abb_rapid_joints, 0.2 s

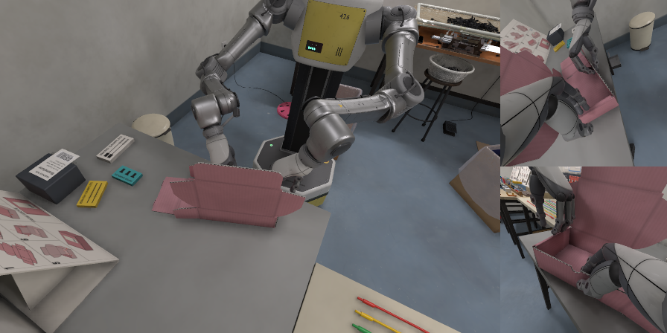R joints 44 35 -32 88 63 -62 23, 741 -143 843, -13 40 -91, 92 39 4, 0, tips 18 48 133, 23 63 134, 6 61 134, -11 59 131. L joints 75 21 -50 56 80 -75 -30, 779 23 899, -5 17 -98, -28 94 17, 27, tips 15 -29 134, 24 -72 136, 6 -72 136, -11 -73 131. Torso joints 672. Base. Camera 1254 47 1484, -65 -19 -74, -34 94 6
T_ROB_R: MoveAbsJ [43.6,35.4,-31.9,88.0,62.8,-61.7,22.5], vmax, fine, tool0;
T_ROB_R: g_MoveTo 0.0;
T_ROB_R: Set_thumb [18.3,48.4,132.6];
T_ROB_R: Set_index [23.4,62.8,133.6];
T_ROB_R: Set_middle [6.0,61.0,134.3];
T_ROB_R: Set_ring [-11.4,58.9,130.8];
T_ROB_L: MoveAbsJ [74.6,20.7,-50.4,56.5,79.8,-75.4,-30.3], vmax, fine, tool0;
T_ROB_L: g_MoveTo 27.0;
T_ROB_L: Set_thumb [15.0,-28.9,134.2];
T_ROB_L: Set_index [24.4,-72.3,135.8];
T_ROB_L: Set_middle [6.3,-71.9,135.6];
T_ROB_L: Set_ring [-11.1,-72.7,131.2];
Set_torso [672.4];
Set_base [0.0,0.0,0.0];

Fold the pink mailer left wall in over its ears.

T_ROB_R: MoveAbsJ [43.7,35.4,-31.9,87.8,62.7,-61.7,22.6], vmax, fine, tool0;
T_ROB_R: Set_thumb [14.3,71.3,121.6];
T_ROB_R: Set_index [22.7,51.1,128.8];
T_ROB_R: Set_middle [6.0,51.0,130.3];
T_ROB_R: Set_ring [-10.7,55.0,129.4];
T_ROB_L: MoveAbsJ [74.2,19.9,-50.5,54.5,79.8,-74.6,-32.1], vmax, fine, tool0;
T_ROB_L: Set_thumb [15.2,-28.9,134.3];
T_ROB_L: Set_index [24.4,-72.5,135.6];
T_ROB_L: Set_middle [6.2,-71.8,135.7];
T_ROB_L: Set_ring [-11.0,-72.7,131.2];
